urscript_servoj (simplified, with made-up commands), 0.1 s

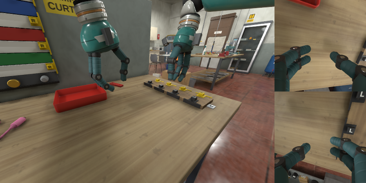R joints 87 44 -59 70 -82 98 -91, 535 -132 965, -19 18 -96, 68 -68 -27, 38, tips 0 -28 146, 12 27 146, -12 27 146. L joints 84 49 -60 106 -100 84 28, 484 63 965, 18 -19 -96, 68 -68 27, 37, tips 0 28 145, 12 -26 146, -12 -27 147. Torso joints 471. Base. Head 0 24. Camera 201 -1 1056, 91 0 -41, 0 -100 0
right: servoj([1.5262, 0.7657, -1.0294, 1.2162, -1.4378, 1.7064, -1.5798])
right: rq_move(178)
right: set_thumb([0.000, -0.028, 0.146])
right: set_index([0.012, 0.027, 0.146])
right: set_middle([-0.012, 0.027, 0.146])
left: servoj([1.4679, 0.8533, -1.0398, 1.8470, -1.7519, 1.4668, 0.4916])
left: rq_move(180)
left: set_thumb([0.000, 0.028, 0.145])
left: set_index([0.012, -0.026, 0.146])
left: set_middle([-0.012, -0.027, 0.147])
set_torso([0.471])
set_base([0.000, 0.000, 0.0000])
set_head([-0.0021, 0.4172])

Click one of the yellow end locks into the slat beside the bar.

right: servoj([1.5271, 0.7660, -1.0298, 1.2220, -1.4380, 1.7072, -1.5742])
right: rq_move(179)
right: set_thumb([0.000, -0.027, 0.145])
right: set_middle([-0.012, 0.026, 0.146])
left: servoj([1.4656, 0.8583, -1.0381, 1.8550, -1.7528, 1.4650, 0.4945])
left: set_index([0.012, -0.027, 0.147])
left: set_middle([-0.012, -0.026, 0.147])
set_base([0.027, -0.026, -0.0713])
set_head([-0.0050, 0.4166])
